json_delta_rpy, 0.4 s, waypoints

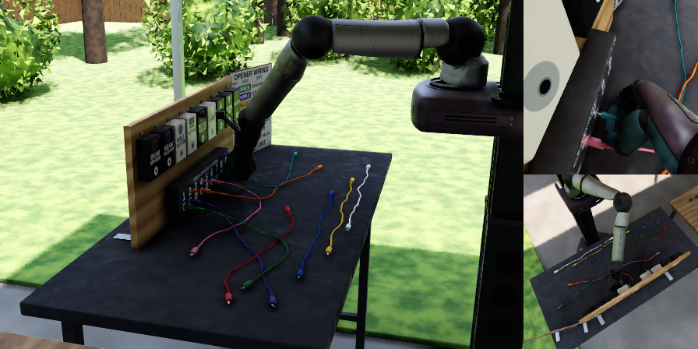R 685 -84 33, 47 27 -84, -7 -94 -34, 1, tips 17 34 107, 18 55 110, 6 45 62, -11 43 56, -22 42 51. Base. Camera 81 1642 645, 26 -92 -31, -96 -27 0

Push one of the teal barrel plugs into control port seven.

{"arm": {"position": {"x": 8.6, "y": 1.7, "z": 1.8}, "rotation": {"roll": 0.0, "pitch": -0.2, "yaw": 0.1}, "grip": 0.00, "thumb": {"thumb_x": 2.0, "thumb_y": 15.6, "thumb_z": -9.1}, "index": {"index_x": 4.2, "index_y": -18.0, "index_z": -13.0}, "ring": {"ring_x": -0.2, "ring_y": 0.2, "ring_z": -0.2}, "little": {"little_x": -0.1, "little_y": -0.4, "little_z": 0.0}}}
